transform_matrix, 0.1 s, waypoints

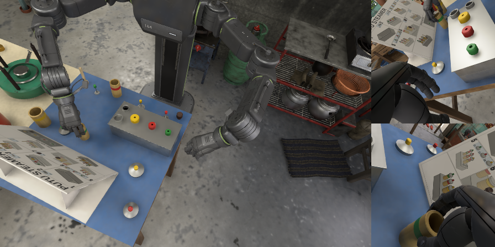R 641 -122 71, 0 0 -100, 77 64 0, 30, tips 13 18 104, 20 62 105, 5 61 105, -8 34 53, -17 33 48. L 605 320 152, 0 0 -100, -42 91 0, 32, tips 13 -17 105, 20 -62 105, 5 -62 105, -8 -34 56, -18 -33 50. Base. Camera 929 285 805, -53 -5 -84, -30 94 14
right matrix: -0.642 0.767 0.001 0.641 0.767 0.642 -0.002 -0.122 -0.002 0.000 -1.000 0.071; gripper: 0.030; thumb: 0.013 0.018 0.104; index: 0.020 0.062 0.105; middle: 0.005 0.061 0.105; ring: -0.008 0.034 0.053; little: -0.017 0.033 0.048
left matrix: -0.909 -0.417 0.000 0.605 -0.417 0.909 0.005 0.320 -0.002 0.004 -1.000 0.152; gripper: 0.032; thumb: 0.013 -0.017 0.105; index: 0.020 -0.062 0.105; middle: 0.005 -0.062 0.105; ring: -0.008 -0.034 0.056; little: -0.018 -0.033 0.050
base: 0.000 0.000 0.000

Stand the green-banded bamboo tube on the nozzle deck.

right matrix: -0.641 0.767 0.002 0.637 0.767 0.641 -0.001 -0.112 -0.002 0.000 -1.000 0.121; gripper: 0.016; thumb: 0.014 0.033 0.101; index: 0.019 0.053 0.104; middle: 0.005 0.054 0.103; ring: -0.008 0.034 0.051; little: -0.017 0.033 0.045
left matrix: -0.909 -0.417 0.000 0.604 -0.417 0.909 0.005 0.319 -0.002 0.004 -1.000 0.153; thumb: 0.013 -0.017 0.104; middle: 0.004 -0.062 0.105
